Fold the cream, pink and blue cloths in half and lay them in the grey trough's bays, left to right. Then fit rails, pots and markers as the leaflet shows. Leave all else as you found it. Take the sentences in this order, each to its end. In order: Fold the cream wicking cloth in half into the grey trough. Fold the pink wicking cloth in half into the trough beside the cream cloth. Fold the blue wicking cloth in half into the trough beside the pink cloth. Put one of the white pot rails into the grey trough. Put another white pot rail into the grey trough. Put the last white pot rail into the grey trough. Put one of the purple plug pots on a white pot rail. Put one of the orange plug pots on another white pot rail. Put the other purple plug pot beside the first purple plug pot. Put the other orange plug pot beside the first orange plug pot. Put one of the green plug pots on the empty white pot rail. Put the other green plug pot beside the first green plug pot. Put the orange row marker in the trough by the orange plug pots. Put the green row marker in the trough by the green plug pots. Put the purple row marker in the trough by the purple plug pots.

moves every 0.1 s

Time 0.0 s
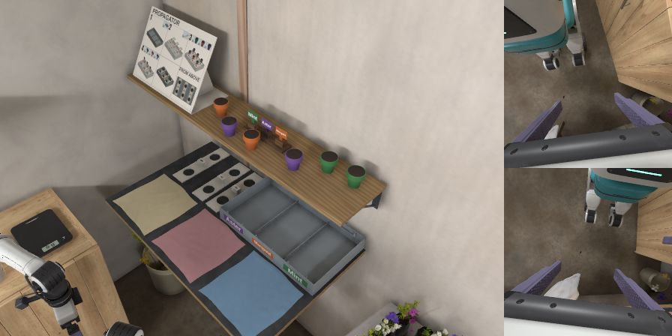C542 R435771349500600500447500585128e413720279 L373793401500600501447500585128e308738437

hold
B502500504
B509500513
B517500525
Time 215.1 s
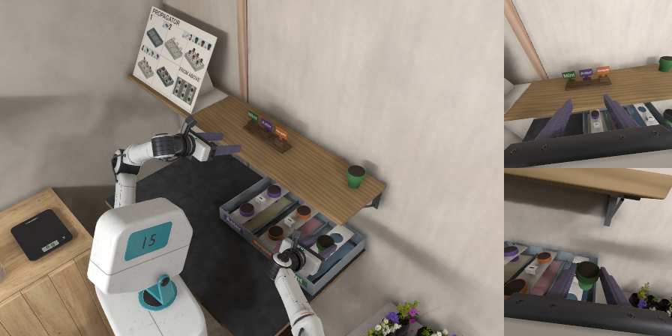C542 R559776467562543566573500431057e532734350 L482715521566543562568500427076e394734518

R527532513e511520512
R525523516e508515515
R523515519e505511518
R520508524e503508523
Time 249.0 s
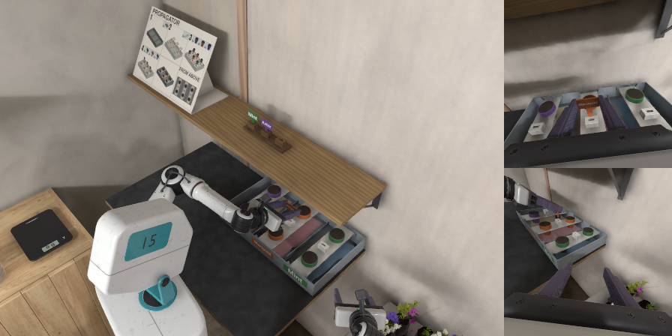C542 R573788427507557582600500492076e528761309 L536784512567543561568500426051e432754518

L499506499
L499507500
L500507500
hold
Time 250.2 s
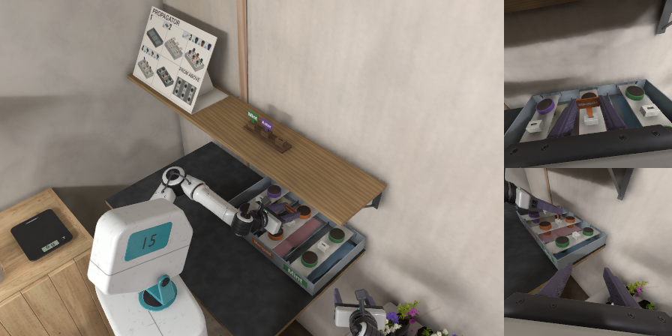C542 R573788427507557582600500492076e528761309 L536787512567542561568500426051e433756518

L500504500
L500506500
L500505500
L499503500
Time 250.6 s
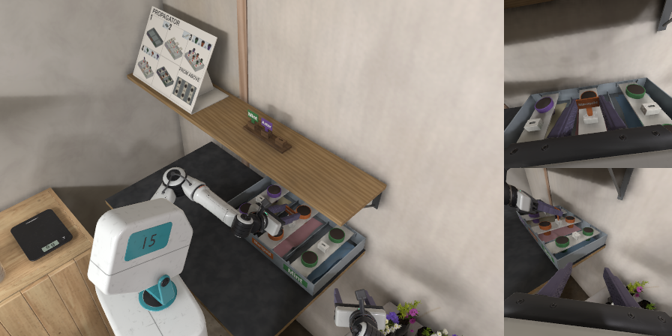C542 R573788427507557582600500492076e528761309 L536789512567542561568500426051e433757518

hold
hold
hold
L500503500
L500506500
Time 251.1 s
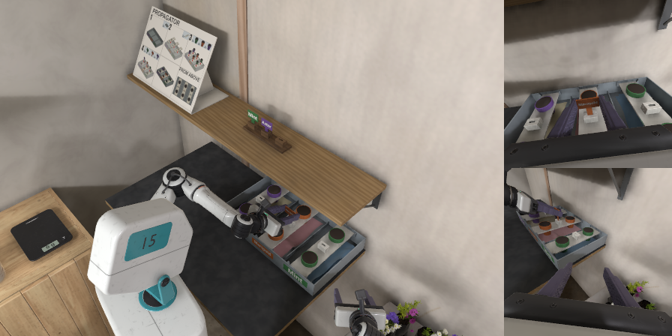C542 R573788427507557582600500492076e528761309 L535790512566543561568500427051e433757519

L501507500
L501506500e501498499
L500505500e500499500
L499503500
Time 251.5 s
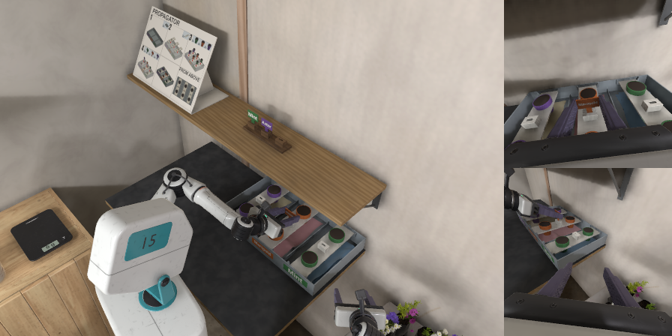C542 R573788427507557582600500492076e528761309 L536792512567543561568500426051e433757519

hold
L500501500
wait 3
L500501500
L500502500
hold
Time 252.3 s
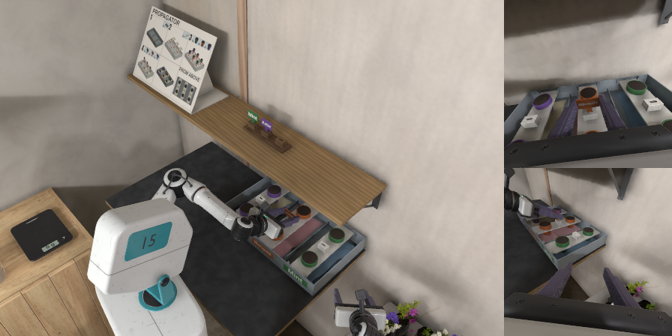C542 R573788427507557582600500492076e528761309 L535793512567542561568500426051e433758519

hold
L500503500
L500504500
L500505500
L500506501
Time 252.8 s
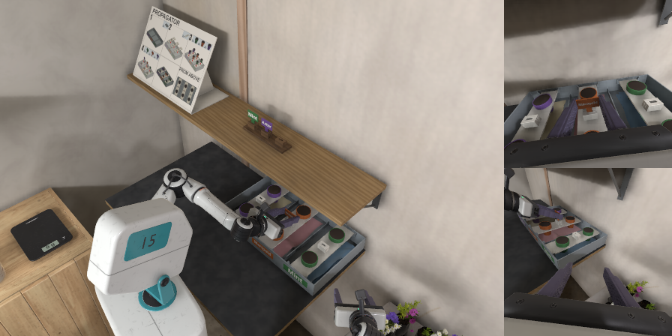C542 R573788427507557582600500492076e528761309 L535793512567541562568500427051e433758519

hold
hold
L501504501
L501502501
L500499500
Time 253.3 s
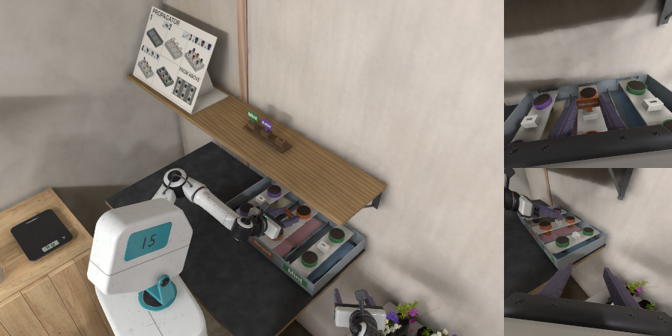C542 R573788427507557582600500492076e528761309 L535793512567542561568500426051e433758519

L500497500
hold
hold
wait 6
L500501500
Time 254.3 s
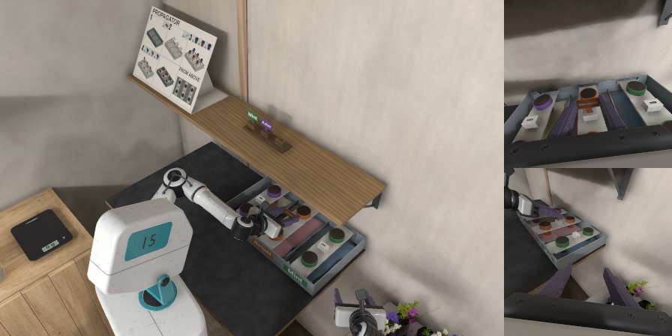C542 R573788427507557582600500492076e528761309 L535792512567543561568500426051e433758519

L500502500
L500503500
L500503500
hold
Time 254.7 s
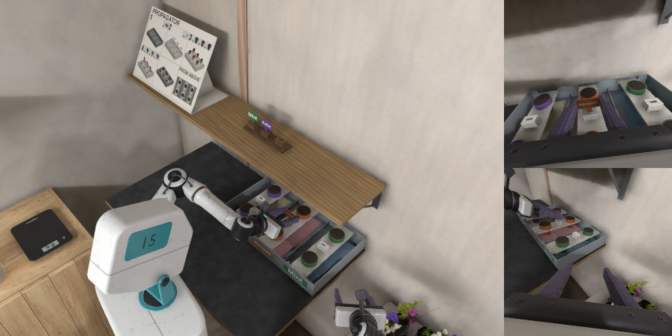C542 R573788427507557582600500492076e528761309 L535793512567542561568500426051e433758519

hold
L500501500500500500510
L500501500500500500509
hold
hold
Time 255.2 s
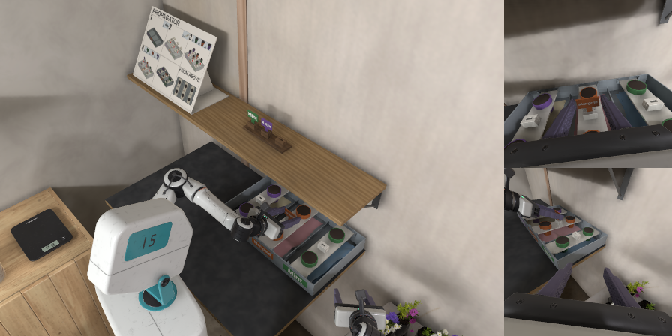C542 R573788427507557582600500492076e528761309 L535793512567542561568500426061e433758519

hold
hold
hold
hold
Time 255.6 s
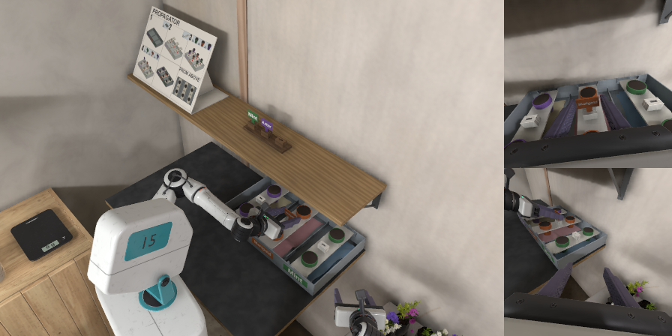C542 R573788427507557582600500492076e528761309 L535793512567542561568500426060e433758519

L497499498
L494497495
L492494492
L490492491
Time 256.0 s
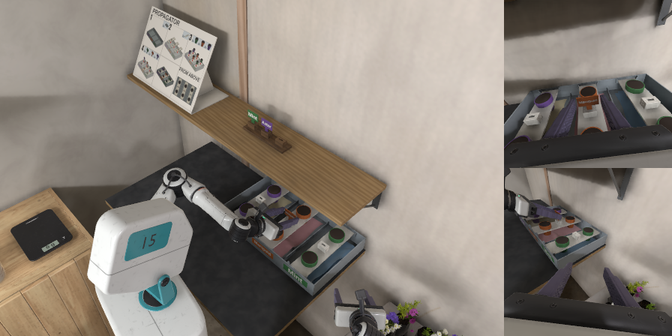C542 R573788427507557582600500492076e528761309 L533792510567542561568500426060e433758519

L487488490
L485483489
L482476488e494482497
L479470489
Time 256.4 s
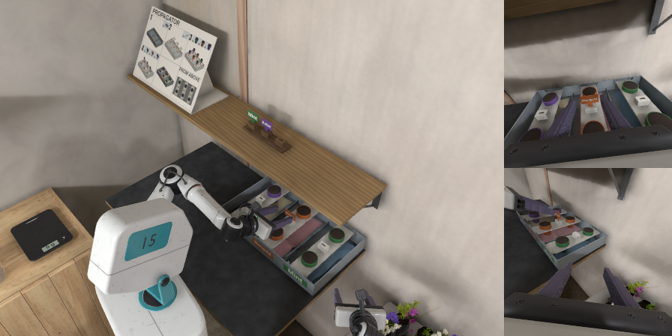C542 R573788427507557582600500492076e528761309 L527784505567542561568500426060e430753519

L478467491
L478466494
L475464499
L471463502
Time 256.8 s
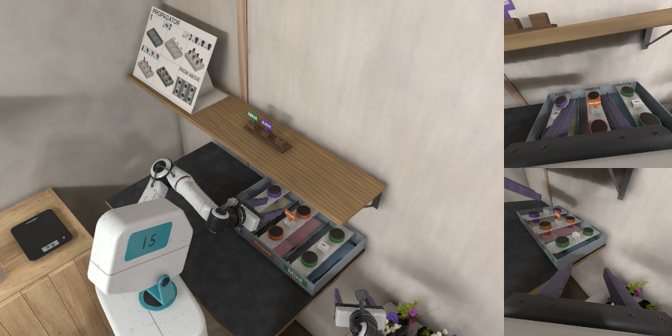C542 R573788427507557582600500492076e528761309 L516769502567542561568500426060e423746519

L468461507
L466460511
L466460516e464490504
L468461519e465492502
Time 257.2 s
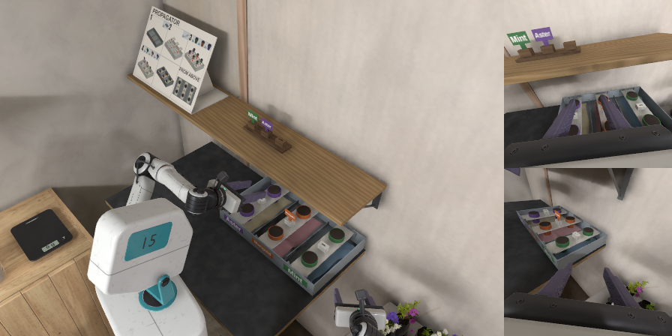C542 R573788427507557582600500492076e528761309 L501751507567542561568500426060e409741521

L472461523
L475463525
L480469523
L485476520
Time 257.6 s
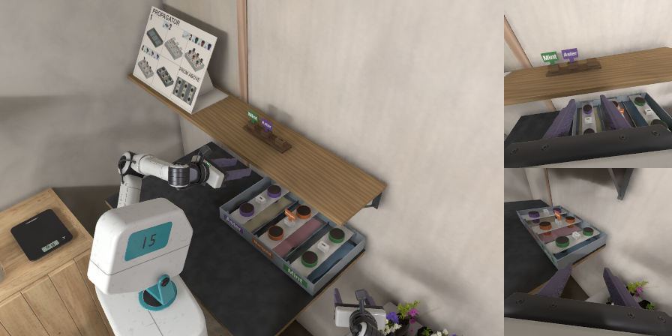C542 R573788427507557582600500492076e528761309 L490735517567542561568500426060e396741522

L488479518
L487478519
L484475525
L482472531
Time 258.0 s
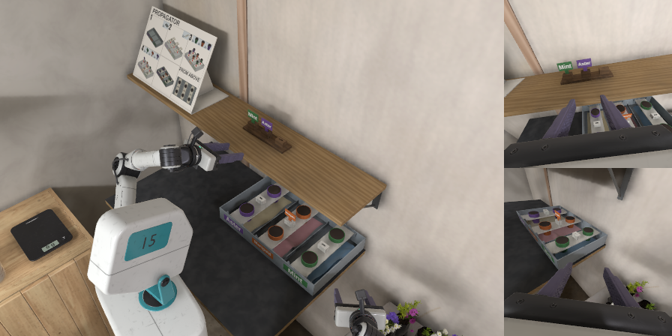C542 R573788427507557582600500492076e528761309 L485727524566542562568500427060e391741522

L487477531500500500500
L495486530
L507491534e499502501
L517494538e505499500
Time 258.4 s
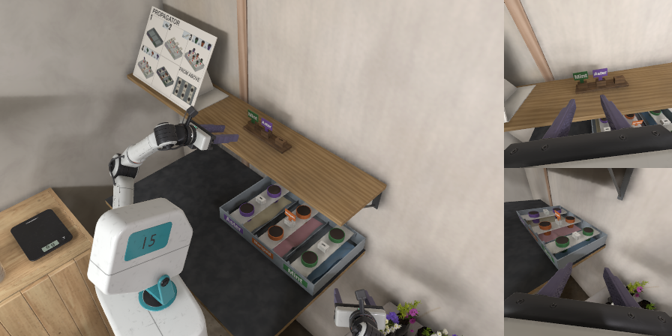C542 R573788427507557582600500492076e528761309 L481718540566543561568500426060e389742522

L522497535e511500501
L524500529
L523501523
L520502518
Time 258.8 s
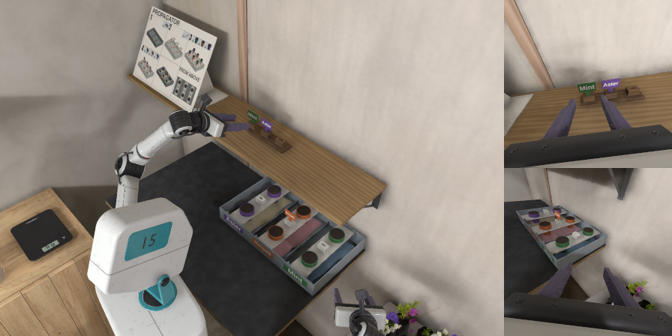C542 R573788427507557582600500492076e528761309 L491717554566543561568500426060e395742523

L515502514
L512501510
L509500507
L507501506
